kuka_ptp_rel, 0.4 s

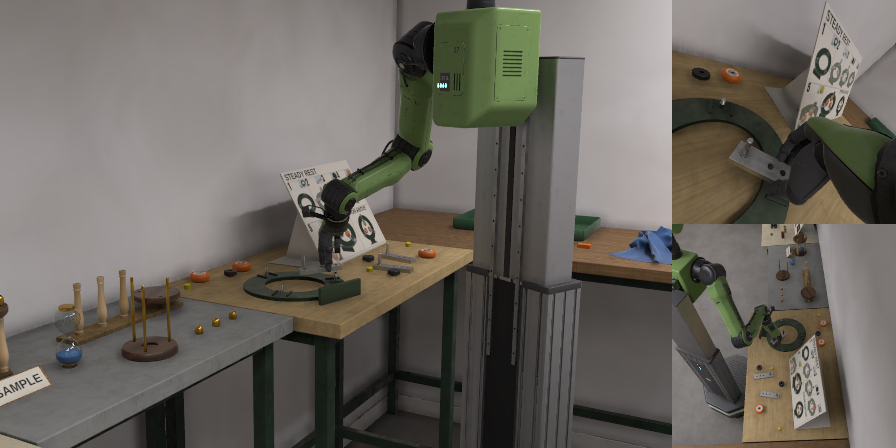R joints -35 34 113 -100 131, 163 -412 54, 0 0 -100, -45 -90 0, 24, tips 15 26 124, 24 65 125, 7 66 125, -10 42 56. Torso joints 933. Base. Camera 1274 1260 537, -55 -81 -18, -83 56 1

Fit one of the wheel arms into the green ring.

PTP_REL {A1 -4.56, A2 2.72, A3 4.65, A4 2.60, A5 -0.05}
GRIP(9.5)
